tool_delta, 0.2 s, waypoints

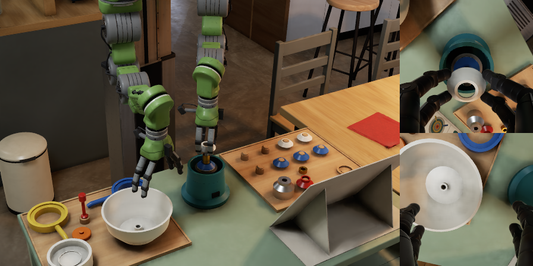R -102 961 1291, 0 100 0, 66 0 75, 126, tips 18 -74 147, 18 74 147, -18 74 147, -18 -74 147. L 38 951 1454, 0 100 0, 16 0 99, 42, tips 19 29 146, 18 -29 146, -18 -29 146, -18 29 146. Base. Camera 1144, 1 53 85, 100 -2 0

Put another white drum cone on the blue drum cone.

R500500500500500500500r500500500 L500500517500500500485t500495499i500507499m500507499r500493499 B500500500
